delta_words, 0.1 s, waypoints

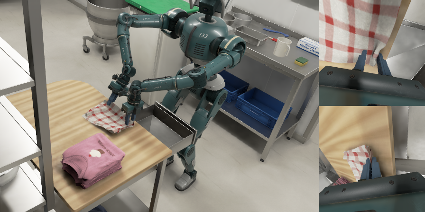R -125 1066 1461, -41 82 -39, 60 57 56, 3. L -4 1078 1334, -7 100 -6, 72 9 69, 29. Base. Camera 1892, 8 58 81, 99 -14 0

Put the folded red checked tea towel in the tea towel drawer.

R right 0 close 3 L left 2 down 2 near 2 tipaway 0 close 6 B501500500
